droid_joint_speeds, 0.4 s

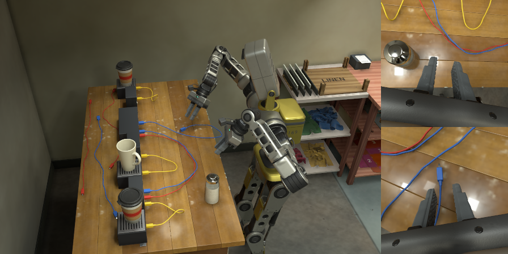R joints 124 61 -105 135 -95 59 46, 404 -129 1162, 53 36 -76, 56 -83 0, 26. L joints 151 77 -98 123 -72 98 39, 344 297 1301, 57 -9 -82, -17 -99 -1, 24. Torso joints 475. Base. Camera 633 1548 2411, -11 -78 -61, -99 14 0

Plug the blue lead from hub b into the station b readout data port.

[0.04, -0.24, 0.02, -0.08, 0.08, 0.17, 0.25, 0.76, 0.00, 0.00, 0.00, 0.00, 0.00, 0.00, 0.00, 0.78, 0.000, 0.000, 0.000, 0.000]
